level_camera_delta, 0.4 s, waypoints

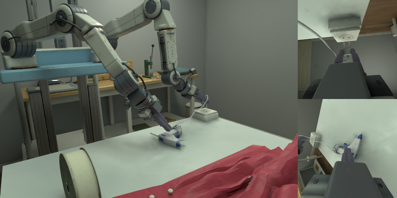R 58 297 765, 55 77 33, -43 60 -67, 0. L 261 269 1042, 71 56 43, -52 0 85, 25. Camera 1242, -1 23 97, 100 4 0

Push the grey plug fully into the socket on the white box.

R497497498500500498500 L500503500500500500476
